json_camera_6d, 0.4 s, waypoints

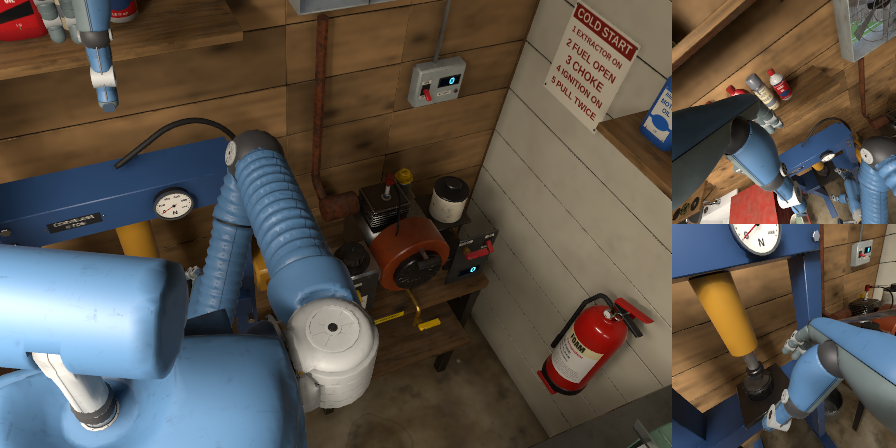R -405 201 1438, -65 20 73, 41 -72 56, 138, tips 26 -7 198, 42 157 200, 11 157 200, -19 64 107. L -354 -244 844, -6 65 75, 38 71 -59, 154, tips 26 17 196, 37 -167 199, 7 -168 200, -22 -168 194. Camera 1438, 6 -65 -76
{"right": {"position": [-0.405, 0.201, 1.438], "rotation": [-0.642, -0.664, -0.382, 0.410, -0.720, 0.560], "gripper": 0.138, "thumb": [0.026, -0.007, 0.198], "index": [0.042, 0.157, 0.200], "middle": [0.011, 0.157, 0.200], "ring": [-0.019, 0.064, 0.107]}, "left": {"position": [-0.354, -0.244, 0.844], "rotation": [0.922, -0.253, 0.294, 0.383, 0.713, -0.587], "gripper": 0.154, "thumb": [0.026, 0.017, 0.196], "index": [0.037, -0.167, 0.199], "middle": [0.007, -0.168, 0.200], "ring": [-0.022, -0.168, 0.194]}}

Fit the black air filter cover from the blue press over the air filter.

{"right": {"position": [-0.424, 0.213, 1.524], "rotation": [-0.623, -0.768, -0.149, 0.593, -0.588, 0.550], "gripper": 0.138, "thumb": [0.026, -0.008, 0.197], "index": [0.042, 0.157, 0.200], "middle": [0.011, 0.157, 0.200], "ring": [-0.019, 0.064, 0.107]}, "left": {"position": [-0.354, -0.245, 0.844], "rotation": [0.922, -0.255, 0.292, 0.383, 0.714, -0.586], "gripper": 0.154, "thumb": [0.026, 0.017, 0.196], "index": [0.037, -0.167, 0.199], "middle": [0.007, -0.168, 0.200], "ring": [-0.022, -0.168, 0.194]}}
